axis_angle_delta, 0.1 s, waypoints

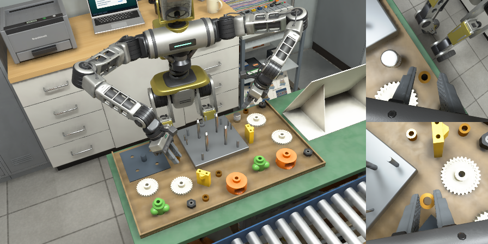R 542 -160 78, 25 40 -88, 85 -53 0, 22. L 318 208 65, -29 -37 -88, -78 63 0, 35. Base. Camera 1457 -288 1065, -74 14 -66, 26 96 -9

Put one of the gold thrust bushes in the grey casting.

right position: -1.7 5.9 5.4; rotation: 0.00 0.01 1.00 17.8; gripper: 1.2
left position: 0.0 0.0 0.0
base: 0.0 0.0 0.0
